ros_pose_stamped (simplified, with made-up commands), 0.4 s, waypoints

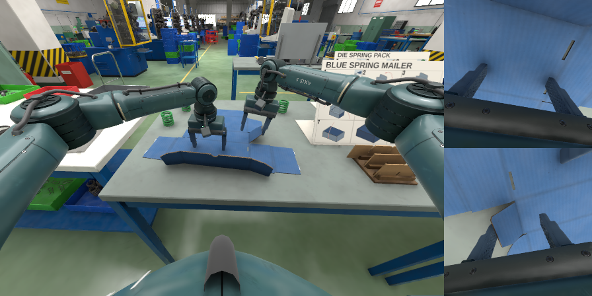R 597 -119 50, 1 16 -99, 15 98 16, 71. L 540 49 16, 10 -1 -99, 15 99 0, 100. Base. Head 0 40. Camera 112 0 364, 76 0 -64, 0 -100 0
right_pose: {position: {x: 0.5967, y: -0.1189, z: 0.0501}, orientation: {x: 0.074, y: 0.994, z: 0.078, w: 0.001}}
right_gripper: {position: 0.0707}
left_pose: {position: {x: 0.5405, y: 0.0486, z: 0.0155}, orientation: {x: 0.074, y: 0.996, z: -0.003, w: 0.050}}
left_gripper: {position: 0.0997}
base: {forward: 0.0000, left: 0.0000, turn_left: 0.000}
head: {pan: 0.000, tilt: 0.703}

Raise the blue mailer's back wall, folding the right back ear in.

right_pose: {position: {x: 0.6055, y: -0.1120, z: 0.0558}, orientation: {x: 0.075, y: 0.996, z: 0.011, w: -0.044}}
right_gripper: {position: 0.0704}
left_pose: {position: {x: 0.5395, y: 0.0474, z: -0.0014}, orientation: {x: 0.076, y: 0.996, z: 0.001, w: 0.045}}
left_gripper: {position: 0.1000}
base: {forward: -0.0001, left: 0.0000, turn_left: 0.000}
